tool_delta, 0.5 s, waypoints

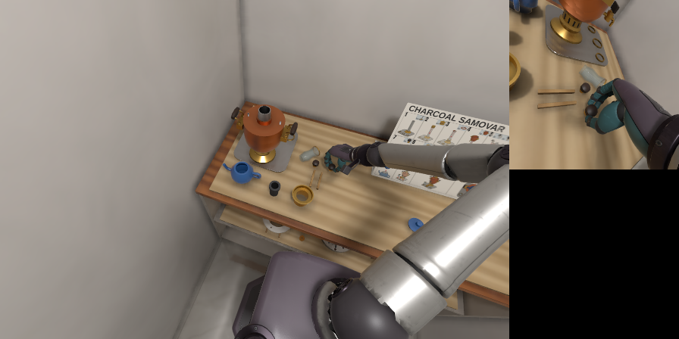R 309 800 494, 0 100 0, -55 0 84, 20, tips 15 27 124, 24 62 125, 6 62 125, -9 41 58, -21 40 53. Base. Camera 858, 0 86 51, 100 0 0

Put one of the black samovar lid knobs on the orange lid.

R506505479500500500485t502515496i499492497m500494497r499503498l500501498 B500500500
